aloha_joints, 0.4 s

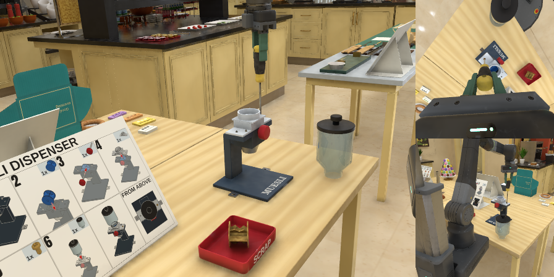R joints 4 30 72 0 78 139, 566 -103 1120, 0 0 -100, -60 80 0, 31. Torso joints 489. Base. Camera 281 1008 1325, 35 -86 -36, -93 -36 -6
[0.074, 0.519, 1.261, 0.001, 1.361, 2.418, 0.28, 0.489, 0.000, 0.000, 0.000]

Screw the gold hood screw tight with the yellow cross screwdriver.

[0.075, 0.513, 1.260, 0.000, 1.362, 2.106, 0.00, 0.489, 0.000, 0.000, 0.000]
